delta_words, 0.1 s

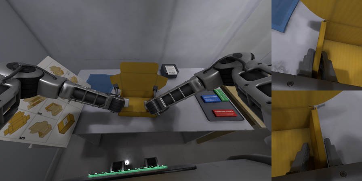R 128 515 325, 23 78 59, 96 -27 -2, 32. L -99 504 332, -7 79 61, 99 10 -2, 15. Base. Head -5 50. Camera 544, 0 77 64, 100 0 0

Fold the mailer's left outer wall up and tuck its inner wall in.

R right 1 down 4 away 1 tipaway 1 L left 2 down 5 away 1 tipleft 2 close 3 B500500500 E500499
